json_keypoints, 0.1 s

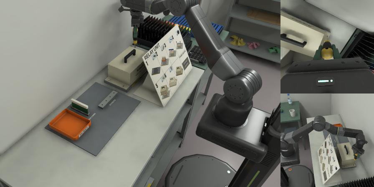R 730 -259 195, 0 0 -100, 47 -88 0, 31. Base. Camera 74 901 934, 34 -66 -68, -87 -50 5
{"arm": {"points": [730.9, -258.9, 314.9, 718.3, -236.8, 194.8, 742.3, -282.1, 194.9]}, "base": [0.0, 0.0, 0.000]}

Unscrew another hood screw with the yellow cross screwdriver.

{"arm": {"points": [730.0, -259.6, 312.8, 712.0, -247.3, 193.0, 746.5, -271.3, 192.7]}}
